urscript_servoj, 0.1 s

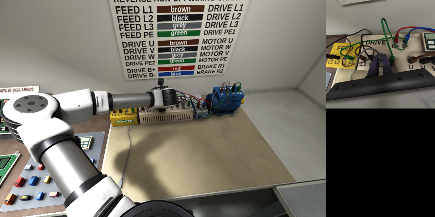R joints -50 104 101 121 130 74 82, 806 -23 118, 68 18 -70, 26 -97 0, 11. Torso joints 664. Base. Head -6 43. Camera 252 -8 608, 72 -7 -69, -10 -100 0
servoj([-0.8677, 1.8226, 1.7658, 2.1044, 2.2704, 1.2869, 1.4369])
rq_move(229)
set_torso([0.664])
set_base([0.000, 0.000, 0.0000])
set_head([-0.0988, 0.7586])

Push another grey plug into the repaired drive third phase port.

servoj([-0.8640, 1.8135, 1.7789, 2.1022, 2.2849, 1.2838, 1.4309])
rq_move(254)
